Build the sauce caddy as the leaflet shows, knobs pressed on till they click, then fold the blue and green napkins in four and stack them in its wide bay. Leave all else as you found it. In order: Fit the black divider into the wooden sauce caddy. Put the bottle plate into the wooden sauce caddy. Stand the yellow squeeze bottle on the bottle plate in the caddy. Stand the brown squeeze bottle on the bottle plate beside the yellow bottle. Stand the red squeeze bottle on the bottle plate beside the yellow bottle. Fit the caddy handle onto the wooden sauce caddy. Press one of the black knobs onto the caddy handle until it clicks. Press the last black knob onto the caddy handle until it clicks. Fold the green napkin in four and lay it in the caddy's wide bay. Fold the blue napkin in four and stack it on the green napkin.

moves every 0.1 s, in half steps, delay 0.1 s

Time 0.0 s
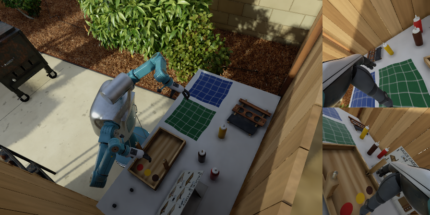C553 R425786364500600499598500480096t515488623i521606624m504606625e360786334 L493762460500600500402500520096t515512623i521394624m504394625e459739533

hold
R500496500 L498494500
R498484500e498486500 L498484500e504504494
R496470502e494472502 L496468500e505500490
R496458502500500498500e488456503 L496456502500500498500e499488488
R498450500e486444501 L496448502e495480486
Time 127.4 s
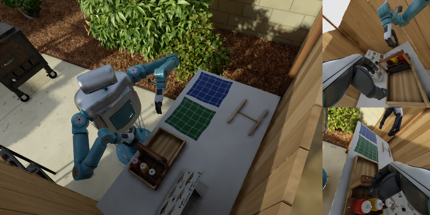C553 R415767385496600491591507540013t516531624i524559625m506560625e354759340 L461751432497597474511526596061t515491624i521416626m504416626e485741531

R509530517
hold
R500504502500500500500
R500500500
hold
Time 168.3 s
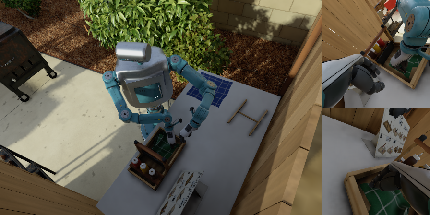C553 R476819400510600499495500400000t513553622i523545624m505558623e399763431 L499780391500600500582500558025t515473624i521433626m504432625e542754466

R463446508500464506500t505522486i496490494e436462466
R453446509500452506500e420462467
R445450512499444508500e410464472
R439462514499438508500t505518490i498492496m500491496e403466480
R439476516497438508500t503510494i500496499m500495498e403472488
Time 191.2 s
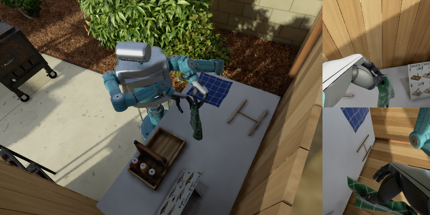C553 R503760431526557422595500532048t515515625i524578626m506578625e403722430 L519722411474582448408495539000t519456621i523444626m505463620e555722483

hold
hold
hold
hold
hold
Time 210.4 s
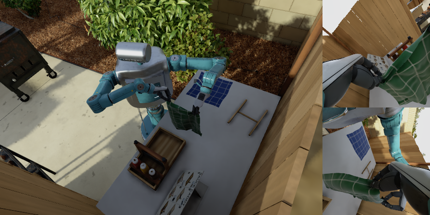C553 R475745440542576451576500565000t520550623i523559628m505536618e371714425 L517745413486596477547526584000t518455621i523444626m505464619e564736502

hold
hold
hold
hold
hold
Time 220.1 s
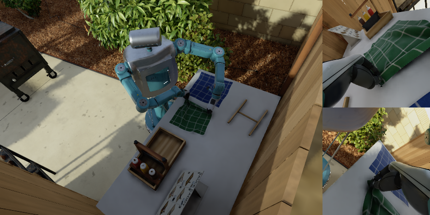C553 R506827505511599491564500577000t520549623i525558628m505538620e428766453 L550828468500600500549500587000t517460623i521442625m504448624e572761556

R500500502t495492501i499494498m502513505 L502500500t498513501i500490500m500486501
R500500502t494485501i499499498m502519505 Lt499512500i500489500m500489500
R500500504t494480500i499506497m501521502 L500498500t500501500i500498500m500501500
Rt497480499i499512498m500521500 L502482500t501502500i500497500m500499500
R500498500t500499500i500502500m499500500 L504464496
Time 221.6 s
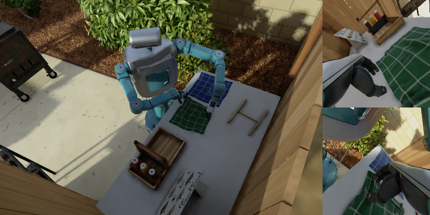C553 R497816490505600496558500582042t515519624i524575625m507575625e416758445 L546812451500600500549500587048t515485625i521422625m504422625e570757542

R470484438505492508500t500497500i500503500m500503500
R477488452504494506500
R488494475502496504500
hold
hold
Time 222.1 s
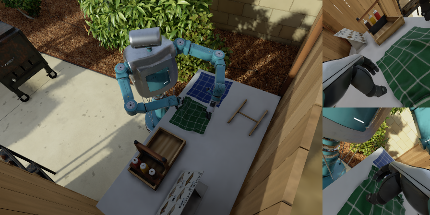C553 R490812478500600500553500585048t515516624i524578625m507578625e411757443 L546812452500600500549500587048t515485625i521422625m504422625e570757542

R500500500
hold
R502512504500498500500 L496512502
R507534514500496500500e514512507 L488532505
R509550521500494500500 L482550507
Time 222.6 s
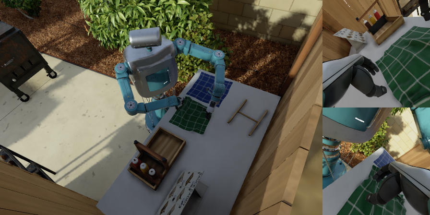C553 R491816479500600500551500586048t515516624i524578625m507578625e412759444 L545815452500600500549500587048t515485625i521422625m504422625e570758542

R507554518 L484556507
R505548512500496500500 L490550505500498500500
R502538504500498500500 L496538504
R500530502 L498530502
R500524500 L498524500
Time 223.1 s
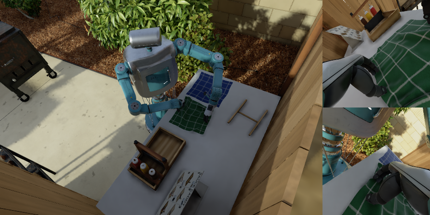C553 R492827482500600500549500587048t515516624i524578625m507578625e415765447 L543827453500600500549500587048t515485625i521422625m504422625e568764542

R500516500 L500516500
L502508500
R500506500
hold
Rt501500500 Lt500499500
Rm500501500
hold
Rt501504500i500498500m500498500 Lt500496500i500503500m500502500
Rt500505500i500495500m500496500 Lt500494500i500505500m500505500
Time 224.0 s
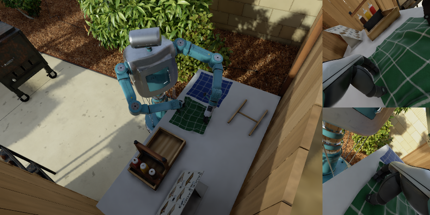C553 R492828482500600500549500587048t515515624i524578625m507577625e415766447 L542828453500600499549500587048t515485624i521422625m504422625e567764542

hold
Rt500505500i500496500m500496500 Li500505500m500505500
Ri500496500m500496500 Lt500495500i500505500m500505500
Rt500504500i500496500m500496500 Li500505500m500505500
Rt500505500i500496500m500496500 Lt500495500i500505500m500505500
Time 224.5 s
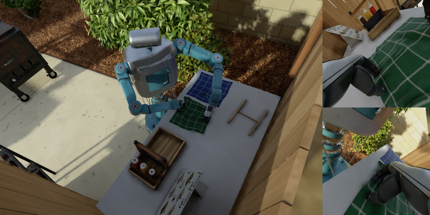C553 R492828482500600500549500587038t515518624i524572625m507571625e415766447 L543828453500600500549500587036t515482625i521430625m504430625e567764542

Ri500496500m500496500 Lt500494500i500505500m500505500
Rt500505500i500496500m500496500 Lt500494500i500505500m500505500
Rt501505500i500496500m500496500 Lt500493500i500505500m500505500
Rt501506500i500496500m500496500 Lt500493499i500505500m500505500
Rt501506500i500496500m500496500 Lt500492499i500505500m500505500
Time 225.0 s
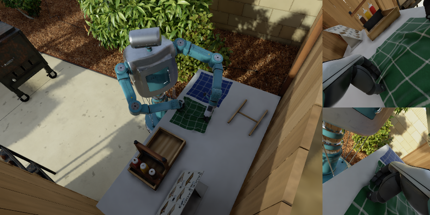C553 R492828482500600500549500587029t515522625i524566625m507565625e415766447 L543828453500600500549500587024t515477625i521437626m504438625e567764542

Rt500506499i500496500m500496500 Lt501493499i500505500m500505500
Rt500507499i500496500m500496500 Lt501495500i500506500m500505500
Rt500506500i500495500m500496500 Lt500496500i500506500m500505500
Ri500496500m500496500 Lt500496500i500506500m500505500
Rt500504500i500495500m500496500 Lt500495500i500506500m500505500
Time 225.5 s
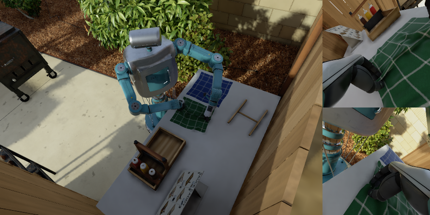C553 R492828482500600500549500587016t515529625i524560625m507558625e415766447 L542828453500600499549501587010t515470624i521445626m504445625e567764542

Rt500506500i500495500m500496500 Lt500494500i500507499m500505500
Rt500506500i500495500m500495500 Lt500498500i500508498m500506500
Rt500506500i500495500m500496500 Lt500496499i500505498m500504499
Rt500507500i500495500m500496501 Lt501483495i498511496m501505497
Rt500507499i500494499m500495500 Lt502471490i497517493m501509495
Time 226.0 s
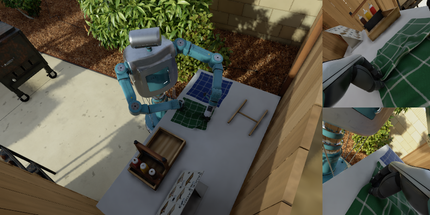C553 R492828482500600500549500587004t515534625i524553626m507552625e415766447 L542828453500600499549501587001t515468625i521454624m504450625e567764542

Rt500508499i500494499m500495500 Lt504464485i497519490m501511494
Rt501509498i499497499m499497499
Rt502522492i497491496m499492495 Lt504465484
Rt504533485i495485493m498485491 Li497520489m500511494
Rt505537482i495486493m498484490 Lt504465484
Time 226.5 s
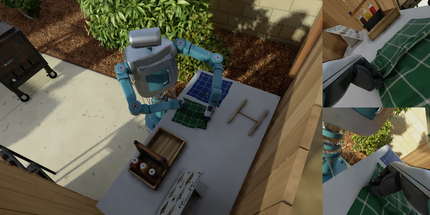C553 R492828482500600500549500587000t514536625i522547624m507550625e415766447 L543828453500600499549500587000t516466625i521453625m506451625e567764542

Rt505536483m498484491
R498506496 L500506500i497522488
R500496496 L498496502
R504484496i495488494 L496484504
R504470496 L496468502
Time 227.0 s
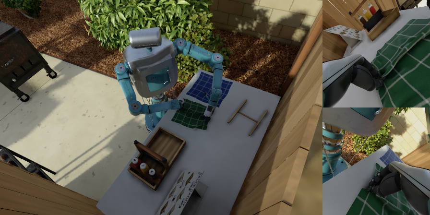C553 R492827481500600500549500587000t513538625i524547625m506549625e415765447 L542827453500600500549500587000t516466625i521452625m508452625e568764542

R500460500e501474490 L498458500
R498458500i498485493 L500458500e508476499
R500460500 L500460500
R500470500 L500470500
R500482500 L500480500
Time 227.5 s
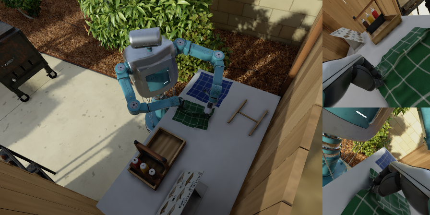C553 R492817481500600500549500587000t513538625i522548625m505549625e415759445 L542817453500600499549500587000t516466625i521452625m508452625e570759543

R502490500 L500492500
hold
R500500500 L500500500
hold
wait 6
R501478510 L508478507
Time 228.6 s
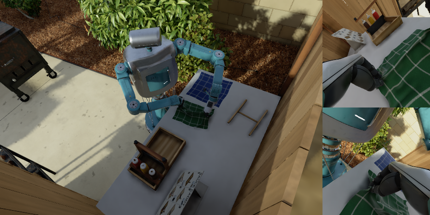C553 R493816481500600500549500587000t513538625i522548625m505549625e415759445 L542816453500600500549500587000t516466625i521452625m508452625e570758543

R505454520 L515454515
R508426531 L523426524
R510414535e518450495 L522414528
R506428524 L517426519
R501456508 L506456506
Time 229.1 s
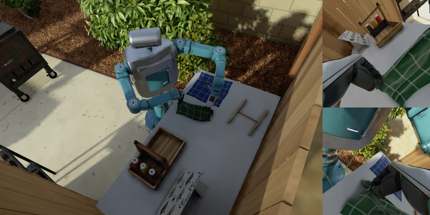C553 R494800488500600500549500587000t513538625i522548625m505549625e418749444 L546800458500600499549501587000t516466625i521452625m508452625e573751549

R495494490 L495496490
R487526477 L488526475
R478548463 L478546463
R471554448 L471554450
R466554438 L466556438e472522436
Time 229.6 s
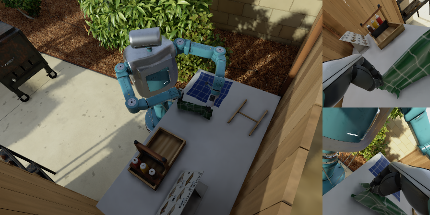C553 R491803482500600500549500587000t513538625i522548625m505549625e412753443 L543803453500600500549500587000t516466625i521452625m508452625e570755541

R462552433 L462552431
R462552431e458520497 L462550431
R462554433e464516500 L462552433
R466552440 L466552440
R470550444 L467550446
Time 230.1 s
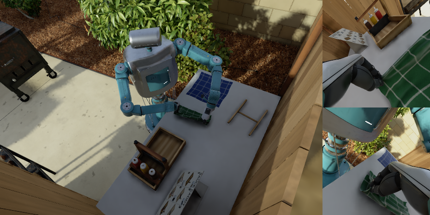C553 R481817465500600500549500587000t513538625i522548625m505549625e402759442 L534817435500600500549500587000t516466625i521452625m508452625e559761523

R473544452 L473544452
R478536463 L479536461
R487520479 L487522479
R497506492
hold
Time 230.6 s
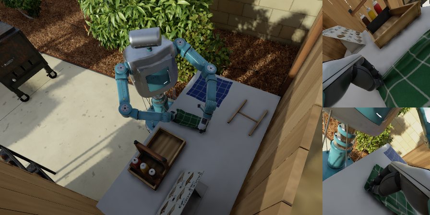C553 R476826455500600500549500587000t513538625i522548625m505549625e399763443 L528826426500600500549500587000t516466625i521452625m508452625e550765516

R500500500
L500500498
hold
hold
hold
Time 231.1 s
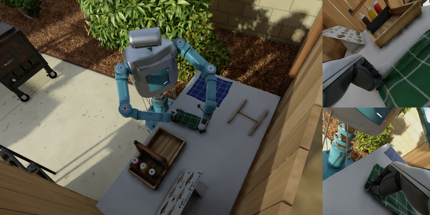C553 R476826455500600500549500587000t513538625i522548625m505549625e399763443 L528826426500600500549500587000t516466625i521452625m508452625e550765515

R498504498t506530486i498488494m499488492 L500502498t503469487i497518491m497508495
R498506494t504513494i501501499m501501497 L498504496t501484494i499503497m497498498
R496506494t502493499i501514501m500515500 L496506494t500503499i500486501m498484501
R496506494t501485500i501517501m499516500 L497506492t500510500i500481501m499479501
R493504489t501482501i500519500m499518501 L493504488t499514501i500479500m499482501
R491502483t500489501i500511500m500509501 L491502485t499509501i500488500m499492500
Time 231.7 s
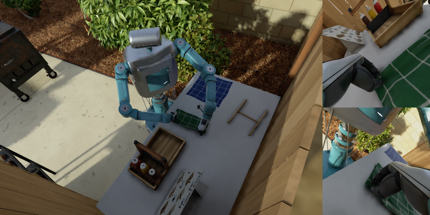C553 R475827454500600500549500587018t515530624i524562626m506564625e399763443 L528827424500600500549500587019t515470624i521438626m505434626e548765514

R489502479t500497500i500504499 L489500481t500503500i500496500
R487500479m500499500 L487500477m500501500
R487494479m500499500 L487494477i500501500
R489486479 L487486481
R493468488i500500501 L493470488
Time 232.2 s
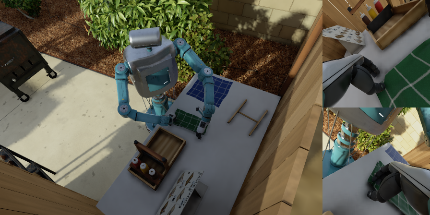C553 R472827449500600500549500587030t515524624i524569625m506569625e397763443 L525826419500600500549500587030t515476624i521430625m504431625e542764508

R500454494500504500500t500499500i500501501m500501500e491472489 L498454498500496500500t500501500i500499500m500499500
R516450495502520500500 L497448520500480502500
R533456492504540502500t500497500i500503500m500503500 L491458546500462504500t500503500i500498500m500497500
R543476489506554502500 L486478563500448506500i500498500
R547494487506560502500t500499500i500501500m500501500 L483498571501440508500i500499500e548514559
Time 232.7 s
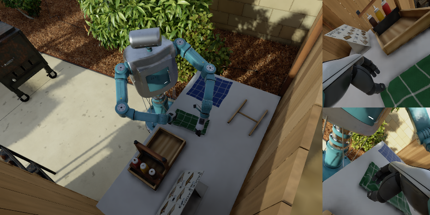C553 R476816446499600502565499576034t515522624i524571626m506571625e396757441 L523816424499600499532501595033t515477624i521429625m504429625e554760517

R551506485506566502500t500498500i500502500m500502500 L479506575499434508500t500503500i500498500m500498500e531530554
R553508483506570502500 L481506577499430508500t500502500m500499500
R555508486506570502500t500496500i500503500m500503500 L481506579499428508500t500503500i500496500m500497500
R555508486506570500500t500499500i500501500m500501500e518484497 L481508577499428508500t500501500i500498500m500499500
R553508485506570500500t500496500i500503500m500503500 L481508577500428506500t500504500i500497500m500496500
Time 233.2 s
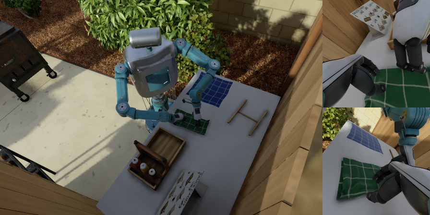C553 R490817443499600508597499524040t515519624i524574626m506574625e399756441 L518817444493600496471502596040t515481624i521425625m504426626e559768529

R551506485504568502500t500499500i500501500m500501500 L481508575500430506500t500502500i500499500m500499500
R545506489504558502500t500497500i500503500m500503500 L484506563500442506500t500503500i500497500m500497500
R535506490502544500500 L489506549500456504500e484522497
R520504493502526500500 L492504530502474502500
R506502496500510500500
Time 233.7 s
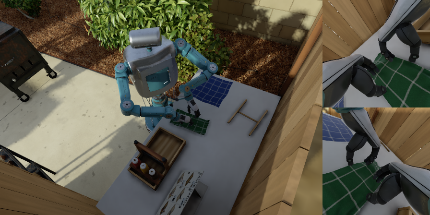C553 R501819439503599512597500474047t515516624i524578626m506578626e406753441 L514818460492599490428501569047t515484624i521422625m504422626e556776530

R502500500 L498502502502498500500
hold
hold
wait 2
L498500498
L498502498
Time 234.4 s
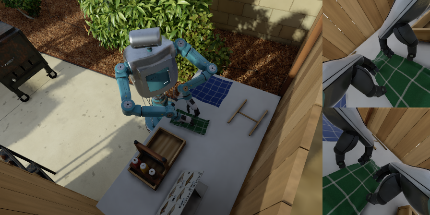C553 R502819439503599512596500472047t515516624i524578626m506578626e406753441 L514819461492599491426500567047t515484624i521422625m504422626e555776530

hold
hold
hold
R502520500500494500500 L498520496500502500500
R506540500500488500500 L499540492
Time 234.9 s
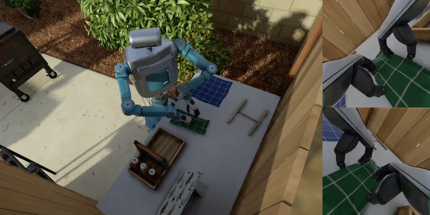C553 R502820439503599512596500474047t515516624i524578626m506578626e407754441 L513820461492599491426500568047t515484624i521422625m504422626e555777530

R506544500500490500500 L499542492500502500500
R504532498500494500500 L498532496500502500500
R500526500e508508505 L498526498
R500520500 L498520498
L500512500
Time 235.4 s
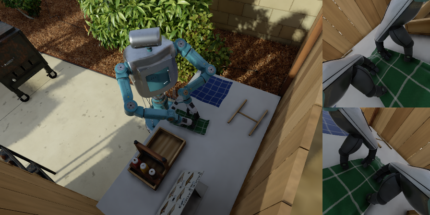C553 R503828439503599512598500479047t515516624i524578626m506577625e410758443 L513828459492599490427501569047t515484624i521422625m504423625e553780531

R498510500m500501500
Rm500502501 Lm500499501
R498508500 Lm500498501
Rt500505500i500494500m500496501 Lt501495500i500505500m500504501
hold
Ri500494500 Li500505500
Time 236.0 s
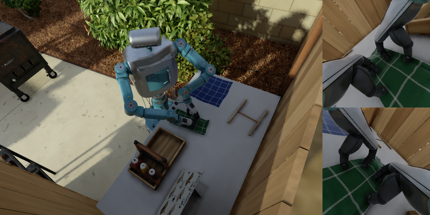C553 R503828439503599512598499479041t515518624i524573626m506575625e410758443 L513828459492599490427501569042t515482624i521425625m504425625e553780531

Rt500504500i500494499m500496500 Lt500496500i500505500m500504500
Rt500504500i500494499m500496500 Lt500496500i500505500m500504500
Rt500504500i500494500m500496501 Li500505500m500504501
Rt500504500m500496501 Lt500496500i500505500m500504501
Rt500504500i500496500m500496500 Lt500496500i500505500m500504501
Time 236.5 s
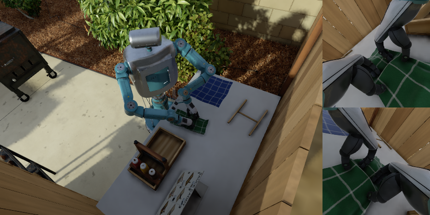C553 R503828439503599512598499479030t515523624i524565625m507570625e410758443 L513828459492599490427501569032t515478624i521433626m504430625e553780531

Rt500504500i500495500m500496500 Lt500496500i500505500m500504501
Rt500505500i500495500m500496501 Lt500495500i500506500m500504501
Rt500505500i499495500m500496501 Lt500495500i500506500m500504500
Rt500505500i499495500m500496501 Lt500495500i500506500m500504500
Rt500505500i500495500m500495500 Lt500495500i500506500m500504501
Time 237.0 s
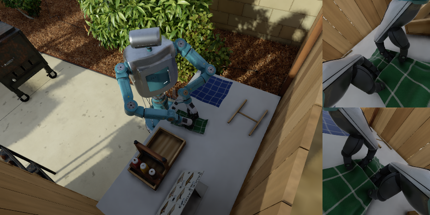C553 R503828439503599512598499479018t515528624i524558626m507564625e410758443 L513828459492599490427501569019t515473625i521441626m504436625e553780531

Rt500505500i500495500m500495500 Lt500495500i500506500m500504501
Rt500505500i500494500m500495500 Lt500495500i500506500m500504501
Rt500506500i500494500m499496501 Lt500494500i500507499m500504500
Rt500506500i500493499m499496501 Lt500494499i500507498m500504500
Rt500507499m500495500 Lt499494499m500499500
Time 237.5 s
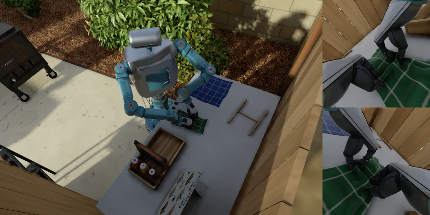C553 R503828440503599512598499479006t515534625i525552626m506558625e410758443 L513828459492599490427501569006t516467625i522451625m504442625e553780531

Rt500508499i499495498m500495500 L502512502t499497500i500501500m500499501
Rt500503499m500495500 Lt500487496i499507497m500502499
Rt501503499i498498499m500499500 Lt502476490i497515493m500507497
Rt502515495i497493497m499495497 Lt503467484i497521489m500510495
Rt503527489i495488495m499490494 Lm500508497
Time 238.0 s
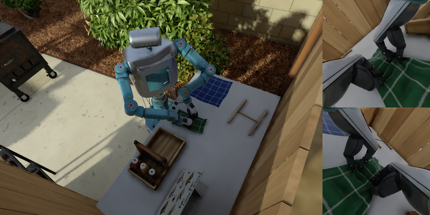C553 R503828440503599512598499479001t515536625i524550625m507554625e410758443 L513828459491599490427500569000t516463624i523451625m504447622e553780531

Rt505535483i494483492m498486492 Lt503471486
Rt505534484 Lt504471486
Lt505470486i497523488m500504498
R498502498i494483492 L502502500m500505498
R498492500 L502492498
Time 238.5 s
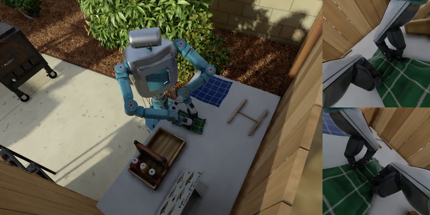C553 R503828440503599512598500479000t513537625i525550625m502552624e410758443 L513828459492599491427500569000t514462623i521450625m504449622e553780531

R500478500 L500478498
R500464500m504488494 L500464500t505470486
R500456500 L500456500e509478489
R500456500 L500456500
R500464500i494482492 L500464500m501505498
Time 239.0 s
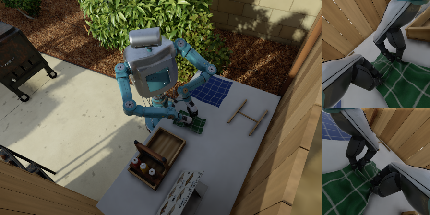C553 R503819440503599512598500479000t515537625i524550626m509552624e408754442 L513819459492599491427500569000t514461623i522450625m504449623e554776528

R500476500 L500476500
R500486500 L500488500
Rt505535483m496487493 L500496500
hold
hold
R498476500500504500500 L502474498500506500500
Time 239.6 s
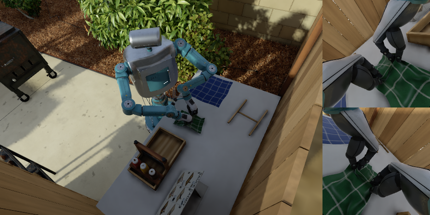C553 R503816440502599512598500479000t515537625i525549625m509552624e408752441 L513816459492599491427500569000t514461623i522450625m504449623e554775528

R496448502500512500500e491462491 L504446496500514500500
R492416505500522500500 L506416496500524500500
R489402513500532500500 L508402499500532500500e532442502
R483402521500542502500 L510404501500542500500
R478418531500550502500 L508418505502550500500
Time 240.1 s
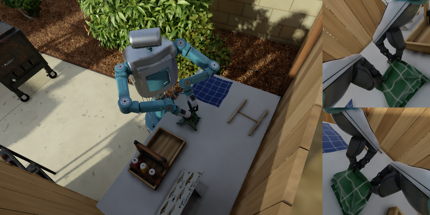C553 R501797442505599511592500461000t515537625i525549625m509552624e404739439 L514798458490599492442501582000t514461623i522450625m504449623e561763528

R477440539500558500500 L506440506502556500500
R477458543502562500500 L504458506500560500500
R477470549502562500500 L501470508500562502500
R479474551500562502500t505535483e545472511 L497476508500562502500
R483478551500562502500e561472518 L496478506500562500500
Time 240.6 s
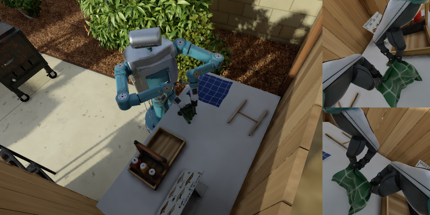C553 R495784453510599507559500420000t514537625i525549625m509552624e409731440 L515784460488599499492500600000t514461623i522450625m504449623e568756537

R485478551500562502500e569476523 L494478506500562500500
R486478553500562502500e574476529 L492478505500560500500
R489476551500560502500e572454537 L488478505500560500500
R493480546500552502500e563442542 L488480503502554500500
R494484536500542502500e549444541 L488486503502542502500
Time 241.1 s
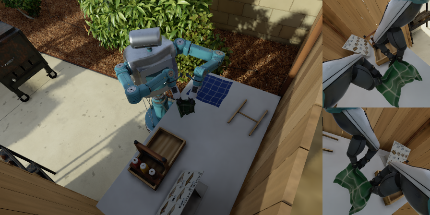C553 R492778466512599501509500400000t514537625i525549625m509553624e427721449 L512778462490599505545500589000t513460623i522450625m504449623e569753536

R497490520500524500500e526464526 L494492502500524500500
Re507488509 L498500500500508500500
L500502498
hold
hold
